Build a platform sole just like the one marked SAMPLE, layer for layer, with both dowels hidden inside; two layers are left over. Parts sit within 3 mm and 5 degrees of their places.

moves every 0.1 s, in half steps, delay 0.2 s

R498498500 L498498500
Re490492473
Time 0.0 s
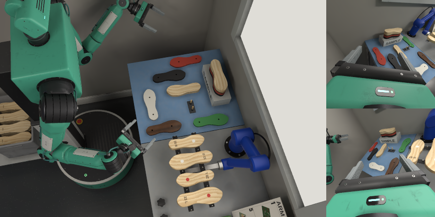C566 R480823370557530576572525436110e369846354 L497824523586540469465503406110e387853493

Re473478432
Re463466405
Re465458395
R498500498e471452396
Re477446396
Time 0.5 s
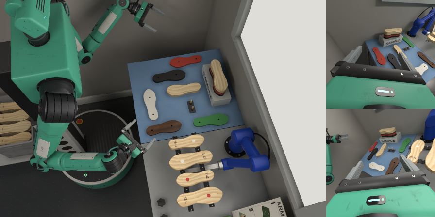C566 R480823370557531576572525436110e364842342 L497824523586540469465503406110e387853493

Re485442399
R498498500e491436401
Re499432404
Re507430406
Re514428409
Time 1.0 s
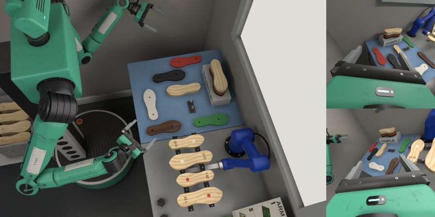C566 R480823370557531576572525436110e359827314 L497824523586540469465503406110e387853493

R498498500e520424413
Re526422420
R498498500e533420424
Re539420431
Re542424439
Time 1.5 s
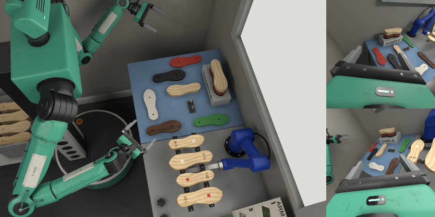C566 R480823370557530576572526436110e364808290 L497824523586540469465503406110e387853493

R498498502e544428447
Re543434455
Re539444465
Re536452472
Re534460478
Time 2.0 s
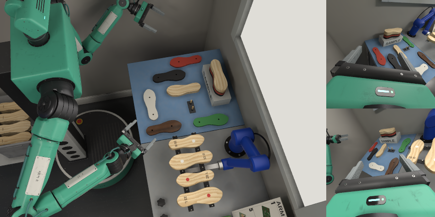C566 R480823370557530576572526436110e375788275 L497824523586540469465503406110e387853493

hold
R498498502e523474488
Re525472488
hold
R502502506498502500460
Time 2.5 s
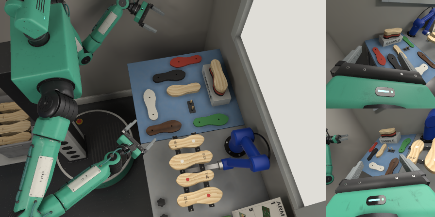C566 R480823370557530576572526436110e383778270 L497824523586540469465503406110e387853493

R507506513496502500460
R514512523494504500460
R528522536494506500460
R533528542492508501460e625490491
R528524534492506501500e610488498
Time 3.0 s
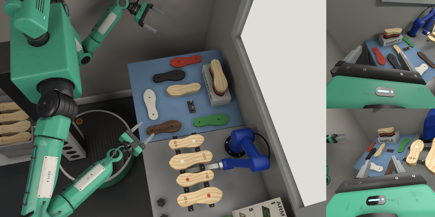C566 R482825372558532575571524434064e392774267 L497824523586540469465503406110e387853493

R518518525492506501500e580494502
R515514521494506502500
R515512519494504502500
R517514519494504502500
R518516523496504502500
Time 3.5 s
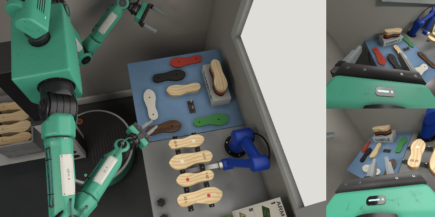C566 R490831381562537569566521428024e417774267 L497824523586540469465503406110e387853493

R526524534494506502500e518574525
R533532544490508501500e521598538
R540536553490510503500e533604548
R548542559488512505500e548604561
R554546566485514507500e557604574
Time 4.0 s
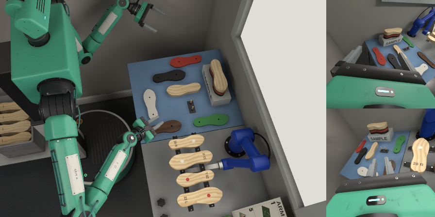C566 R498838390566543562562517423024e424789272 L497824523586540469465503406110e387853493

R555548570485514507500e558600586
R553548570485514507500e554592592
R553548568485514507500
R554548566487514507500
R556548566487516507500
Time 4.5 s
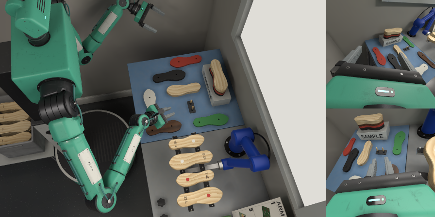C566 R513851408570554548551510415024e437816293 L498824523586540469465503406110e387853493

R554548566487516507500
R554548564487514507500
R550546558489512507500
R541542547492510505500
R532534532494508504500
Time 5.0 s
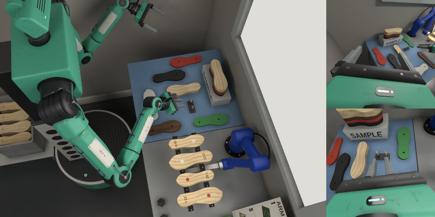C566 R528865426571563532539503408024e450831320 L497824523586540469465503406110e387853493

R521522517
R510512505500502502500
R502506500
hold
hold
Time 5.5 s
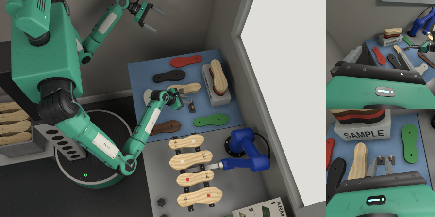C566 R535872433570566526534500406024e455834334 L497824523586540469465503406110e387853493

hold
hold
R498496498
R496496498
hold
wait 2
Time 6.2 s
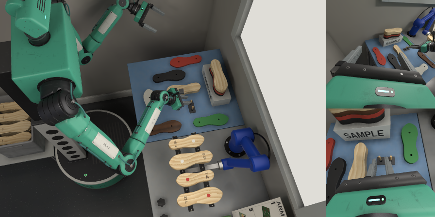C566 R535872433570566526534501406024e455834334 L497824523586540469465503406110e387853493

R500500502
R502504504e497506512
R506510506
R509516509
R513520511
R515522509
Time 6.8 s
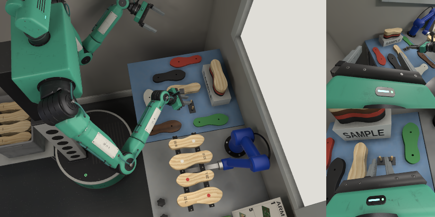C566 R536873434570566526534500406024e454835335 L497824523586540469465503406110e387853493

R516522507
R514518505
R510512505
R506506500
hold
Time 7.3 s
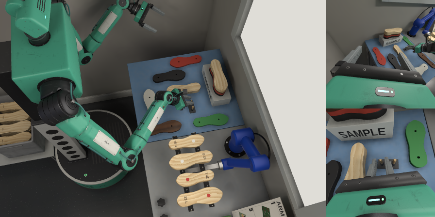C566 R540879436570566526534500406024e456836340 L497824523586540469465503406110e387853493

hold
R498498500500500500476
hold
hold
hold
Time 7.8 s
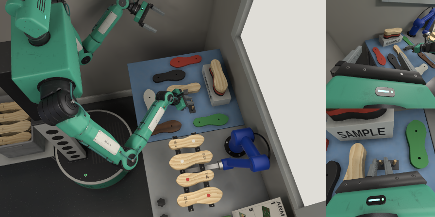C566 R541880436570566526534500406009e456836340 L497824523586540469465503406110e387853493

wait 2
R498494500
R498488500
R498480500
R498474500
R498466500
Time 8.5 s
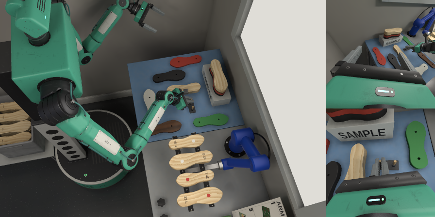C566 R541879436570566526534500406006e456836340 L497824523586540469465503406110e387853493

R498462502
R495464510
R490468521500498500500
R481480543500494500500
R471490564500492498500
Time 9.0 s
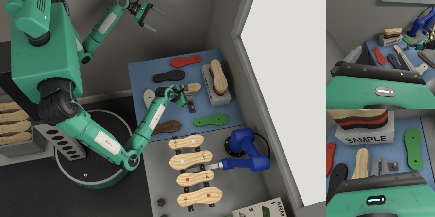C566 R540870438570566526534500406006e458834339 L497824523586540469465503406110e387853493

R462498584498490498500e500516560
R457502595500488500500e499516570
R455506601500488500500e499512574
R457506599500488500500e501506574
R457508595500488500500e499504572
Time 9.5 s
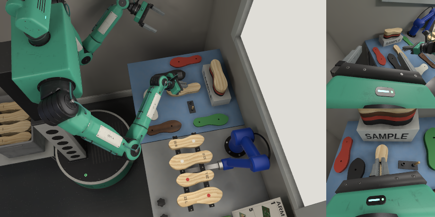C566 R532869458568566532542500409006e459837351 L497824523586540469465503406110e387853493

R462508588502488500500e497502566
R467512568502490500500
R477514546500494500500
R486514525
R493510510
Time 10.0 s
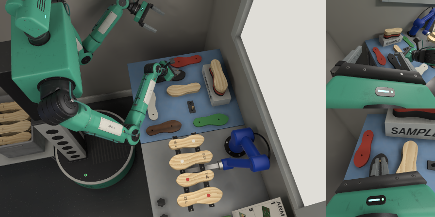C566 R522872480565566538551500414006e458838369 L497824523586540469465503406110e387853493

R496506500
hold
hold
hold
hold
hold
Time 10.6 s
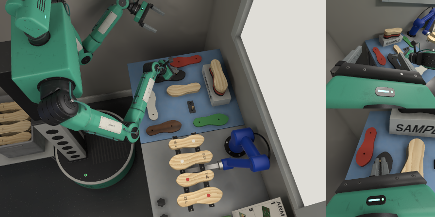C566 R521874483565566538551500414006e457838372 L497824523586540469465503406110e387853493

hold
R500498496
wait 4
R498500498
R500504498
R500508498502500498500
R500508500
R498508498
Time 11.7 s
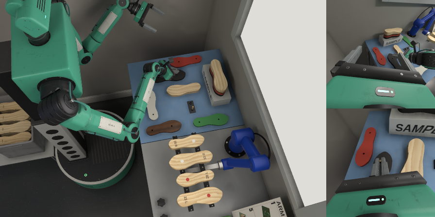C566 R521875482565566538551500414006e457838372 L497824523586540469465503406110e387853493

R498508498
R498510498
R498508498
R498508498
R498506498
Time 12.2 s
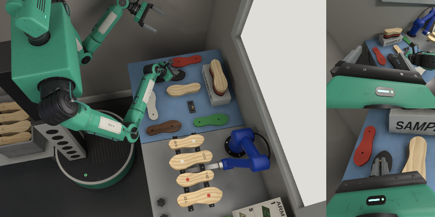C566 R521878482565565539551500414006e456839372 L497824523586540469465503406110e387853493

R498504500
R498502498
hold
hold
hold
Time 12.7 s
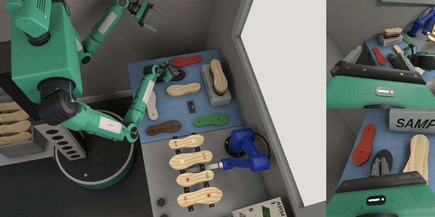C566 R521880482565565539551500414006e456839372 L497824523586540469465503406110e387853493

R500498498500500500518
hold
hold
hold
R498494498
R498486498
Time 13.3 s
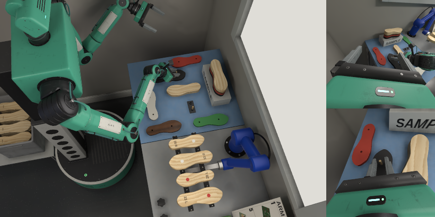C566 R521880482565565539551500414024e456839372 L497824523586540469465503406110e387853493

R498470496
R499452492
R497440480500502500500
R496434466500504502500
R496442444500506502500e503500458
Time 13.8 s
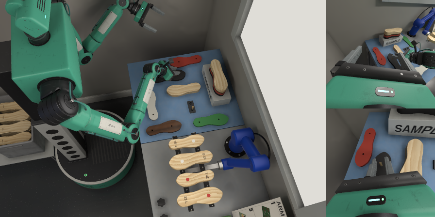C566 R521873481565565539551500414024e457838370 L497824523586540469465503406110e387853493

R497456424500508500500
R494476407498508500500
R495488397498508500500
R494496391500508502500
R494498391500508502500e474496412
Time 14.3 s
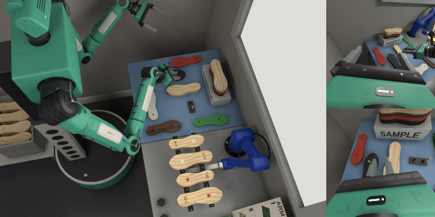C566 R521861463567566535546500411024e458838357 L497824523586540469465503406110e387853493

R494498391500508500500
R494500391498510500500
R501502400498510502500
R512506415500508502500
R528514438500508500500
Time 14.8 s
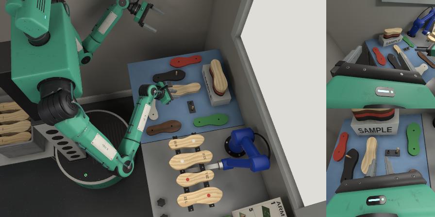C566 R520861434568567529539500408024e452836332 L497824523586540469465503406110e387853493

R549522461498508500500
R559528486498508502500
R558530502
R542526507500502500500e512508529
R524518506e505508520
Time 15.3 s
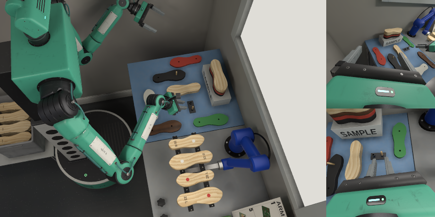C566 R530866423569568524533500406024e452832324 L497824523586540469465503406110e387853493

R508510503
hold
R500500500500502500500
hold
R498498500
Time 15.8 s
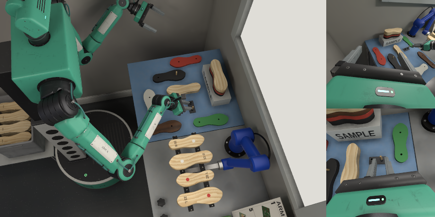C566 R536871424569568523532500405024e454833328 L497824523586540469465503406110e387853493

R498498500
R500502500
R506508502
R510514503
R514520505
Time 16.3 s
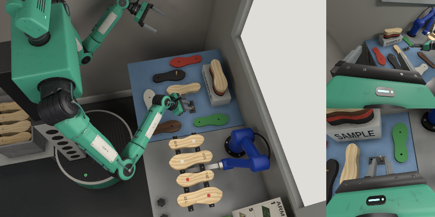C566 R537872424570568523531500405024e454833329 L497824523586540469465503406110e387853493

R516524507
R516524505
R514522505
R512516505
R508510503
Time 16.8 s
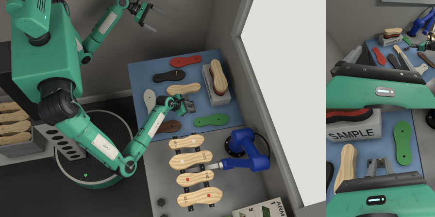C566 R541877426570568523531500405024e455834332 L497824523586540469465503406110e387853493

R504504500
hold
hold
R498498498500500500476
hold
R498498500
